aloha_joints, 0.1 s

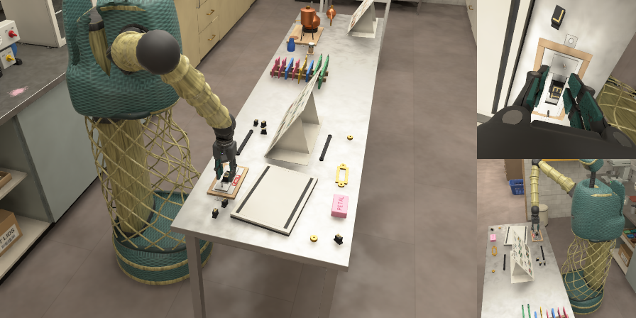R joints 132 51 6 136 70 39 -7, 452 -353 70, 1 0 -100, -99 14 -1, 38. Torso joints 762. Base. Camera 733 -1677 1149, -14 79 -60, 99 17 -1
[2.302, 0.895, 0.104, 2.375, 1.225, 0.682, -0.119, 0.34, 0.762, 0.000, 0.000, 0.000]

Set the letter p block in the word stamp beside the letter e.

[2.357, 0.864, 0.091, 2.296, 1.406, 0.651, -0.240, 0.34, 0.762, 0.000, 0.000, 0.000]
